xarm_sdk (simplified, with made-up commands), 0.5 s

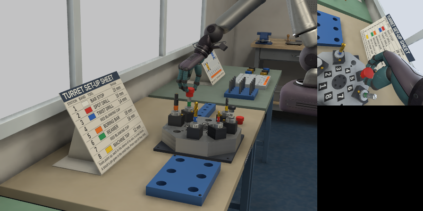R 474 241 227, 0 -1 -100, 50 87 -1, 28, tips 15 24 124, 24 67 126, 7 68 125, -10 42 56, -22 42 51. Base. Camera -185 1636 590, 48 -83 -27, -86 -50 2
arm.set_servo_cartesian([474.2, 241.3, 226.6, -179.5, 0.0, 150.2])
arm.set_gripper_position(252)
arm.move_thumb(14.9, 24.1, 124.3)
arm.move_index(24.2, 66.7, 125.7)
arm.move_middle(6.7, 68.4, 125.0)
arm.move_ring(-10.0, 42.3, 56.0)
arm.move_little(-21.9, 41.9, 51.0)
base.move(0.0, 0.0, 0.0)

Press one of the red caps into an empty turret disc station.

arm.set_servo_cartesian([481.9, 325.0, 164.6, -179.8, 0.1, 150.1])
arm.set_gripper_position(120)
arm.move_thumb(19.0, 58.6, 110.7)
arm.move_index(21.1, 47.0, 119.2)
arm.move_middle(5.8, 51.7, 118.9)
arm.move_ring(-10.2, 42.5, 55.8)
arm.move_little(-21.3, 41.5, 51.2)
